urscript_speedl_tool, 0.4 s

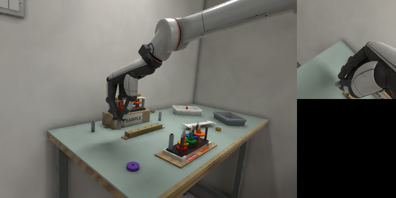R -81 154 573, -4 100 4, -87 -6 48, 2, tips 22 55 177, 34 76 178, 9 80 179, -14 59 87, -31 57 79. Base. Camera 1065, 1 17 99, 100 -7 0

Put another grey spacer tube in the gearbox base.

speedl(in_tool([-0.022, -0.146, -0.045, -0.01, 0.05, -0.70]), a=5)
rq_move(255)
set_thumb([0.000, 0.000, 0.000])
set_index([0.000, 0.000, 0.000])
set_middle([0.000, 0.000, 0.000])
set_ring([0.000, 0.000, 0.000])
set_little([0.000, 0.000, 0.000])
set_base([0.000, 0.000, 0.000])
